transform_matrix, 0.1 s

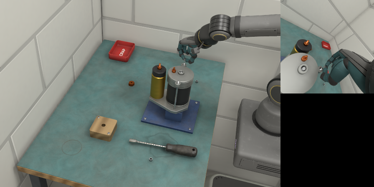R 408 -17 203, 3 -2 -100, 76 -65 4, 2, tips 15 27 90, 16 45 92, 5 37 53. Base. Camera 320 977 901, 18 -73 -66, -96 -27 4
matrix: 0.648 0.761 0.032 0.408 0.761 -0.648 -0.024 -0.017 0.002 0.040 -0.999 0.203; gripper: 0.002; thumb: 0.015 0.027 0.090; index: 0.016 0.045 0.092; middle: 0.005 0.037 0.053
base: 0.000 0.000 0.000

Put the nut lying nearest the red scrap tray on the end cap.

matrix: 0.648 0.761 0.031 0.408 0.762 -0.648 -0.022 -0.016 0.003 0.038 -0.999 0.199; gripper: 0.000; thumb: 0.016 0.034 0.087; index: 0.017 0.039 0.088
